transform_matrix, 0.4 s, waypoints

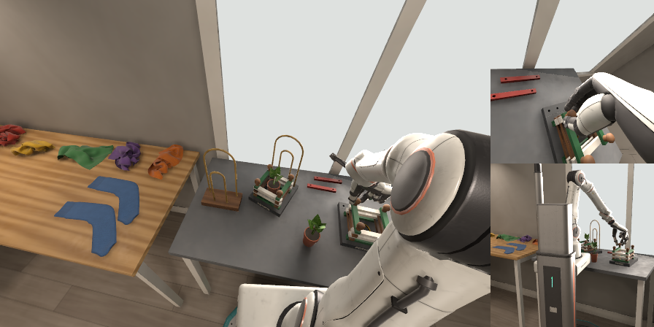R 496 -267 142, -1 0 -100, 50 -87 0, 14, tips 22 47 176, 33 79 177, 9 87 178, -14 61 79, -31 60 72. Base. Camera 22 160 792, 71 3 -70, 4 -100 0
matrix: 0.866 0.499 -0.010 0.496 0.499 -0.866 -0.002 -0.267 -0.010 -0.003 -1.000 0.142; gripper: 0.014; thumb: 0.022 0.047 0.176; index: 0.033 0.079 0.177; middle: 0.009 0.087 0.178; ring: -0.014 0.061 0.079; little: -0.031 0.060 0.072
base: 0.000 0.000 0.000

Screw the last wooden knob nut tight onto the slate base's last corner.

matrix: 0.943 0.334 -0.007 0.493 0.334 -0.943 -0.001 -0.266 -0.007 -0.001 -1.000 0.142; gripper: 0.000; thumb: 0.021 0.067 0.170; index: 0.033 0.075 0.176; middle: 0.008 0.073 0.172; ring: -0.014 0.062 0.079; little: -0.030 0.059 0.072
